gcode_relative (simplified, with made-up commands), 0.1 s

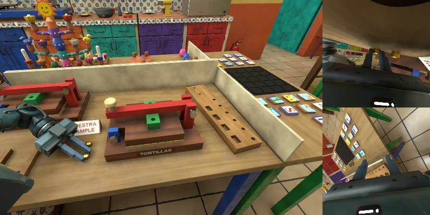R 447 -300 230, 51 -9 -85, -86 -8 -51, 52. L 301 357 17, -2 -87 -49, 100 -2 0, 19. Base. Head 20 38. Camera 111 29 425, 74 27 -61, 34 -94 0

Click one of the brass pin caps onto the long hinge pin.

T1 G91 G1 X0.2 Y2.2 Z-1.0 A0.0 B0.0 C0.5 S12.0
T2 G91 G1 X0.0 Y0.1 Z1.7 A0.0 B0.0 C0.0 S0.4
